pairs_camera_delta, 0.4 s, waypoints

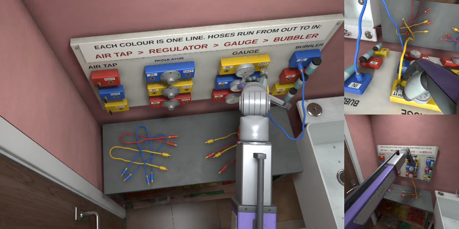R 290 -134 968, 42 -79 44, -17 41 90, 0, tips 15 40 121, 17 63 122, 7 32 70, -8 28 64, -17 31 56. Base. Camera 1277, 0 -40 -92

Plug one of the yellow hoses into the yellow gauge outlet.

position x=-1 y=-5 z=+1 rotation rx=+0.3 ry=-0.1 rz=-0.2 grip=+1 thumb thumb_x=+2 thumb_y=+21 thumb_z=-10 index index_x=+4 index_y=-29 index_z=-11 middle middle_x=+0 middle_y=+0 middle_z=+0 ring ring_x=+0 ring_y=+0 ring_z=-1 little little_x=+1 little_y=+0 little_z=+1 | base forward=+0 left=+0 turn_left=+0.0
